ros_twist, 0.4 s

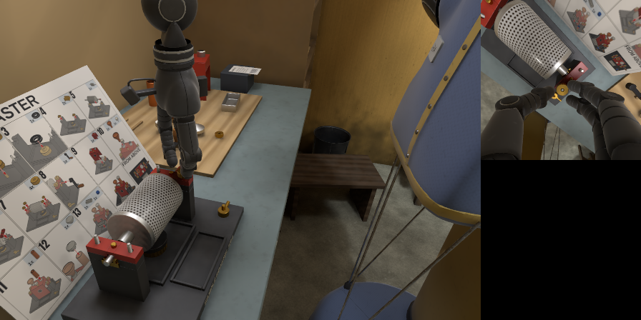R 604 190 958, 0 -1 -100, 57 -82 0, 21, tips 0 -23 177, 15 21 178, -15 21 179. Camera 420 673 1293, 13 -83 -55, -98 -18 3

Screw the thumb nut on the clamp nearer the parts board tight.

twist: {linear: {x: 0.000, y: -0.002, z: -0.021}, angular: {x: 0.00, y: 0.00, z: 1.63}}
gripper: {position: 0.021}
thumb: {thumb_x: 0.000, thumb_y: 0.000, thumb_z: 0.000}
index: {index_x: 0.000, index_y: 0.000, index_z: 0.000}
middle: {middle_x: 0.000, middle_y: 0.000, middle_z: 0.000}
